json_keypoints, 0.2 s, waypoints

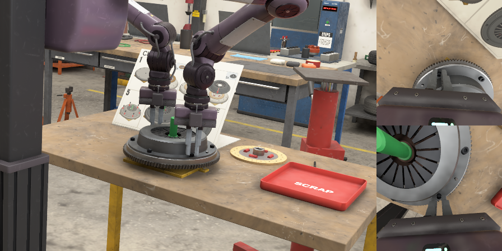R 350 -201 873, 1 0 -100, 55 -84 1, 11. L 472 8 873, 0 0 -100, 54 -84 0, 10. Base. Camera -870 -909 1296, 83 50 -24, 53 -84 9
{"right": {"points": [349.7, -200.5, 992.6, 341.9, -187.6, 872.6, 359.0, -213.8, 872.7]}, "left": {"points": [472.1, 7.5, 992.9, 480.7, -5.1, 872.9, 464.2, 20.4, 872.9]}, "base": [0.0, 0.0, 0.000]}

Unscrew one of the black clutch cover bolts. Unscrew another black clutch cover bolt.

{"right": {"points": [351.6, -202.5, 989.0, 343.7, -197.2, 869.0, 361.0, -207.4, 869.1]}, "left": {"points": [470.5, 8.9, 989.3, 479.4, 4.1, 869.3, 461.8, 14.5, 869.3]}, "base": [-0.3, -0.1, 0.000]}
